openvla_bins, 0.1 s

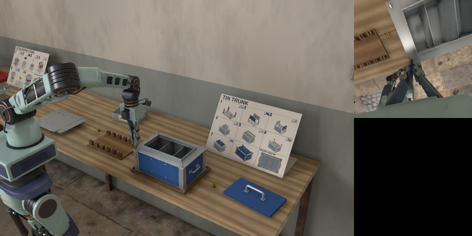R -190 103 1583, 3 89 45, 76 27 -59, 3. Base. Camera 972, -3 -89 -45

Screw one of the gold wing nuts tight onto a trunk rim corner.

128 128 128 128 128 128 0 128 128 128
